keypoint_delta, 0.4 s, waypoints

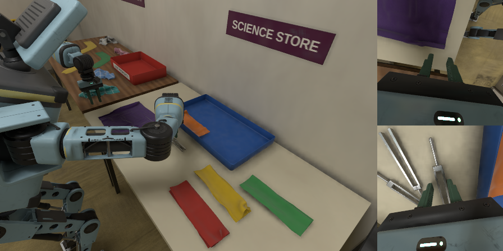R -66 688 787, 0 100 1, 78 -1 62, 34. L -491 614 988, 9 99 -12, -79 0 -61, 32. Base. Camera 714, 1 62 79, 100 -2 0

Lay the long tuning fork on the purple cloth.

R501506499500501499501500499 L500500500
